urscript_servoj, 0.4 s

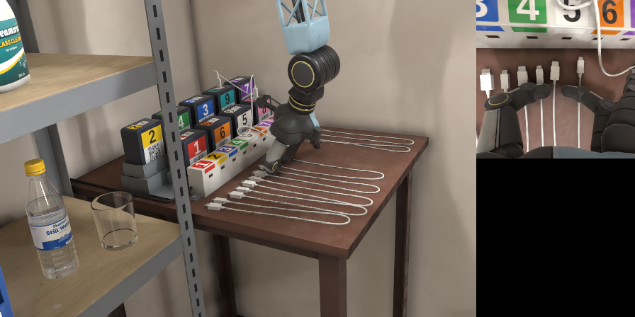R joints 14 76 -5 112 0 -34 86, 619 -212 8, 40 -20 -89, -21 -97 12, 18, tips 0 -21 156, 30 125 157, 0 20 160, -30 125 157. Torso joints 820. Base. Camera 191 822 484, 43 -82 -37, -90 -43 -9
servoj([0.2456, 1.3316, -0.0909, 1.9496, 0.0083, -0.5928, 1.5009])
rq_move(226)
set_thumb([0.000, -0.021, 0.156])
set_index([0.030, 0.125, 0.157])
set_middle([0.000, 0.020, 0.160])
set_ring([-0.030, 0.125, 0.157])
set_torso([0.820])
set_base([0.000, 0.000, 0.0000])

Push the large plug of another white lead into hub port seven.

servoj([0.2256, 1.3386, -0.0964, 1.9171, 0.0398, -0.5685, 1.4971])
rq_move(222)
set_thumb([0.000, -0.023, 0.159])
set_base([0.000, 0.000, 0.0002])
